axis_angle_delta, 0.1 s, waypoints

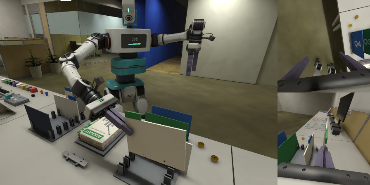R 746 -326 194, 77 47 -43, 52 -85 0, 4. L 521 200 301, 0 0 -100, 49 -87 0, 128. Base. Camera 1130 -510 512, -81 45 -38, 48 87 1

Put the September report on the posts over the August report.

right position: -1.0 -1.0 5.2; rotation: 0.71 -0.57 -0.42 12.6; gripper: 0.0
left position: -0.1 0.0 0.1; rotation: -0.42 -0.19 -0.89 0.6
base: 0.0 0.0 0.0
